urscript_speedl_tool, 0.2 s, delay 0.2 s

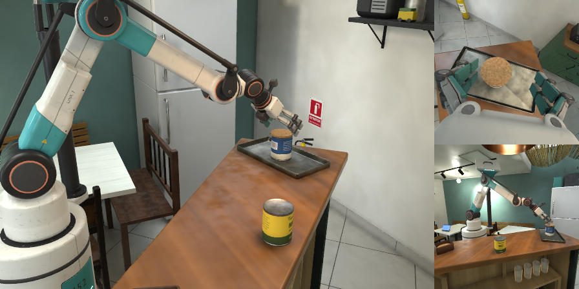R 230 459 1323, 53 70 47, 66 0 -75, 116. Camera 594, 0 37 93, 100 0 0

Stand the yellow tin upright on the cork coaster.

speedl(in_tool([-0.087, 0.180, -0.129, -0.20, 0.00, 0.19]), a=5)
rq_move(0)
